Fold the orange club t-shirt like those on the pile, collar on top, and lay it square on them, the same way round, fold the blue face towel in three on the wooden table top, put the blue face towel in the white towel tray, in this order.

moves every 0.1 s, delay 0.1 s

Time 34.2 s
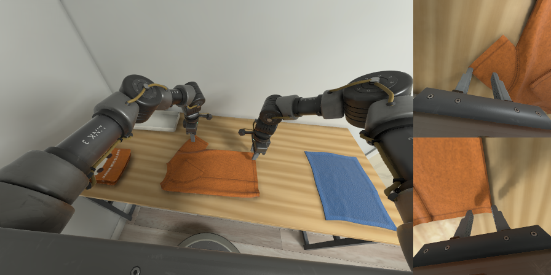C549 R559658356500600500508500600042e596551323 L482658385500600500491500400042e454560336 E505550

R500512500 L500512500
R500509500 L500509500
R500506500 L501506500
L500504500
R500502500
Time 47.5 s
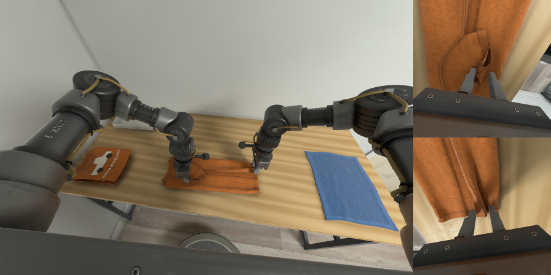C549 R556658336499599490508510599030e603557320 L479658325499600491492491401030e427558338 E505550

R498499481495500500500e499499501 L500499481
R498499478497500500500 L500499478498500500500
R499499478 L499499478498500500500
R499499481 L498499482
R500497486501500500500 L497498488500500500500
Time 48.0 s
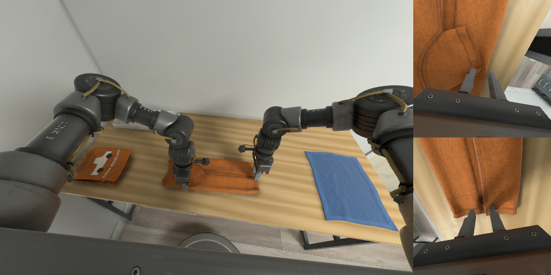C549 R556658327498598480508520598030e604557320 L479658316499599484492484402030e427560338 E505550

R501494490503500500500 L496495492502500500500
R502489492504500500500 L494490494503500500500
R502485493505500499500 L493485495504500500500e498484501
R502481494505500499500 L492482496504500500500
R503480496504500499500 L492481497503500500500
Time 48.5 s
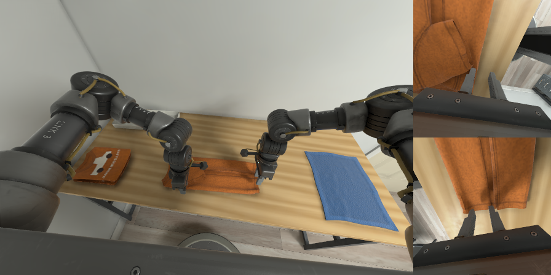C549 R556654321498599485508515599030e608555318 L476654312499599487492487401030e426557338 E505550

R503481498503500500500 L492482498502500500500
R502485500503500500500 L493485499502500500500
R502490500 L495489499
R501494500 L497494499
hold
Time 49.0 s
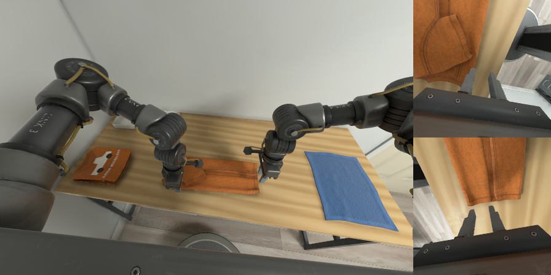C549 R557646321499600491508509599030e611549316 L473646311499600491492491401030e423550338 E505550

R500500500
hold
hold
R500497499e500496500 L500498500
R500491499e499488500 L500491500e500491501
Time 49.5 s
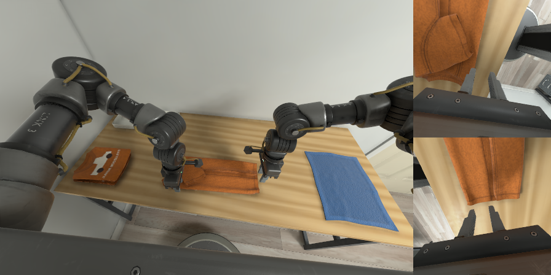C549 R557645320499600491508509599030e611548316 L472645311499600491492491401030e423549338 E505550

R500482500e499480500 L500482500e500482501
R500475501e500475500 L500475500e500475500
R500475500e500477500 L500476499e500477500
R500478500e500478500 L500478499e500478500
R500485500e500483500 L500485500e501485501
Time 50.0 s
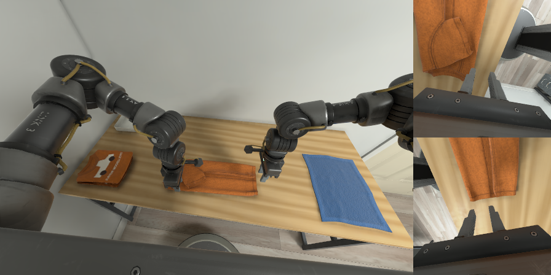C549 R557644321499600491508509599030e611547316 L472644311499600491492491401030e423548338 E505550

L500494500
hold
hold
hold
hold
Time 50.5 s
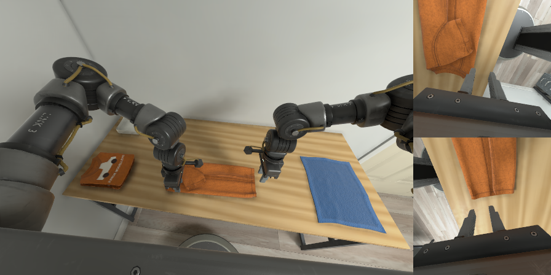C549 R557646320499600491508509599030e611548316 L473646311499600491492491401030e423549338 E505550

hold
B500500498
B500500492
B500500485
B500500478
B500500472
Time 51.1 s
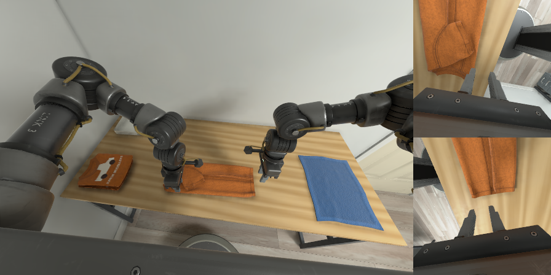C549 R558645320499600491508509599030e611547316 L473645311499600491492491401030e424549338 E505550

R501500499 B500500465
L501500500 B500500459
B500500453
B499500447
B499500442
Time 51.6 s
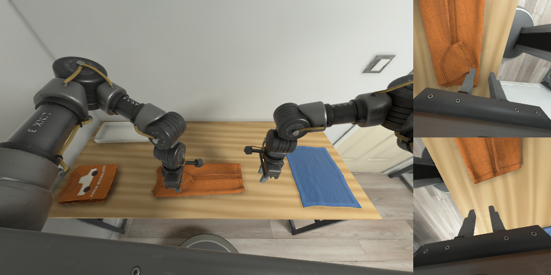C549 R558645320499600491508509599030e611548316 L473646311499600491492491401030e424549338 E505550

B499500436
R501499499 B500500433
B500500428
B500500424
L501499500 B499500422
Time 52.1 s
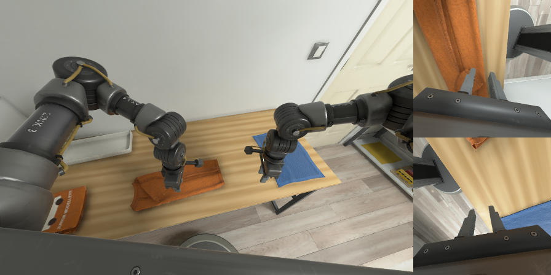C549 R558645320499600491508509599030e611547316 L473645311499600491492491401030e424549338 E505550

B499500419
B499500416
B499500413
R501500500 B499500412
B499500412
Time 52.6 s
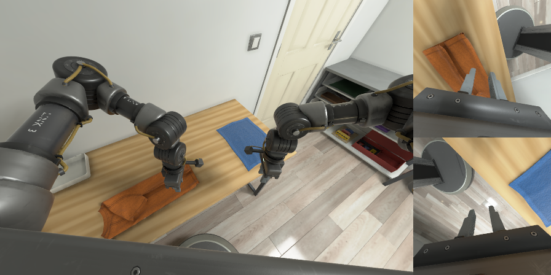C549 R558645320499600491508509599030e611547316 L473645311499600491492491401030e424549338 E505550

B499500412
B499499411
B500499412
B500499414
B499499416
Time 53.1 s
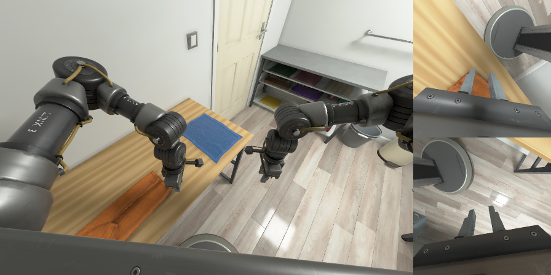C549 R558645320499600491508509599030e611547316 L473645311499600491492491401030e424549338 E505550

B499499419
B499499420
B499499424
B499499429
R499500500 B499499432
